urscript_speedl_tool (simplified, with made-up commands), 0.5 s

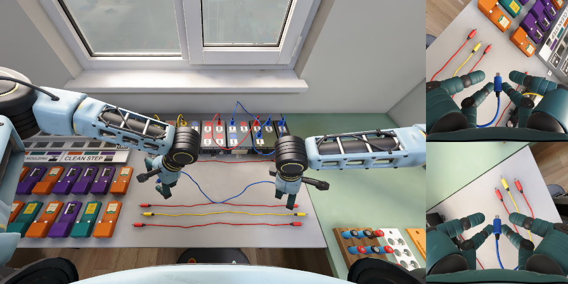R 245 524 195, 32 95 -2, -46 14 -88, 32, tips 19 -24 109, 19 24 109, -19 13 132, -19 -13 132. L -178 500 220, -51 86 -1, -55 -32 77, 32, tips 19 24 109, 19 -24 109, -19 -12 133, -19 15 133. Base. Head 0 53. Camera 638, 0 80 60, 100 0 0

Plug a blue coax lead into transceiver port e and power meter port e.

right: speedl(in_tool([-0.143, -0.082, -0.070, -0.10, -0.30, 0.63]), a=5)
right: rq_move(183)
right: set_thumb([0.000, 0.000, 0.000])
right: set_index([0.000, 0.000, 0.000])
right: set_middle([0.000, 0.000, 0.000])
right: set_ring([0.000, 0.000, 0.000])
left: speedl(in_tool([-0.152, 0.109, -0.072, 0.24, -0.64, -0.90]), a=5)
left: rq_move(182)
left: set_thumb([0.000, 0.000, 0.000])
left: set_index([0.000, 0.000, 0.000])
left: set_middle([0.000, 0.000, 0.000])
left: set_ring([0.000, 0.000, 0.000])
set_base([0.000, 0.000, 0.000])
set_head([0.00, 0.00])
